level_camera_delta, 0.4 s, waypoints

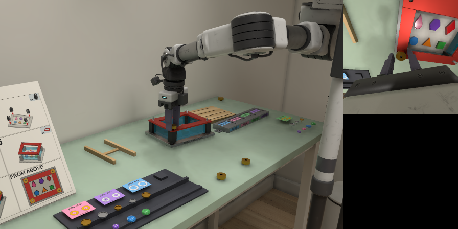R 14 426 1169, -1 100 0, 50 0 87, 36. Base. Camera 499, 1 32 95, 100 -3 0

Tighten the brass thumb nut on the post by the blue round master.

R501499500501435500482 B500500500
